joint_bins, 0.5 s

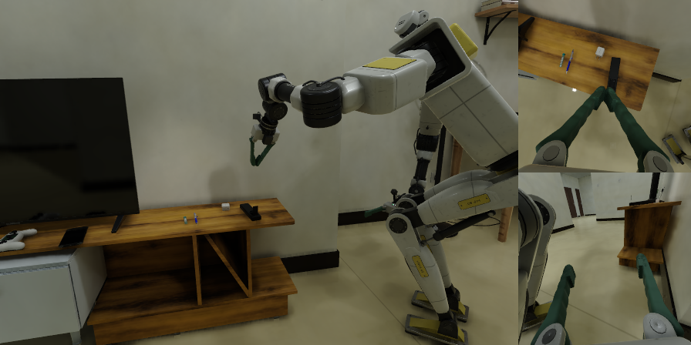R joints 46 32 -92 54 35 54 -147, 309 -138 369, 32 94 -12, 95 -31 7, 124. L joints 97 58 -51 104 -74 -24 -95, 686 392 726, 47 -14 -87, -56 -81 -17, 0. Torso joints 220. Camera -11 1404 988, 54 -81 -24, -83 -55 -3

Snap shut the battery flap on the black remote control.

134 133 125 137 130 124 124 255 130 132 139 140 121 128 135 0 91
